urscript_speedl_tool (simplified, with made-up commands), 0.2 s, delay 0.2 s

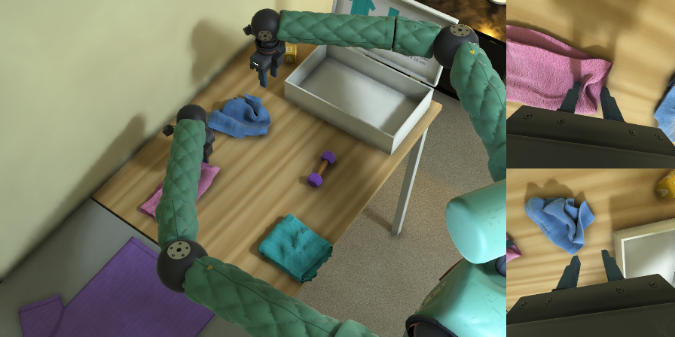R -15 1508 1399, 0 100 0, 60 0 80, 41. L -222 1650 1190, 0 100 0, 54 0 84, 37. Base. Camera 1670, -3 81 58, 100 4 0

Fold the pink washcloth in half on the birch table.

right: speedl(in_tool([0.000, 0.000, 0.000, 0.00, 0.00, 0.00]), a=5)
right: rq_move(161)
left: speedl(in_tool([-0.002, 0.020, -0.002, 0.00, 0.00, 0.00]), a=5)
left: rq_move(152)
set_base([0.000, 0.000, 0.00])
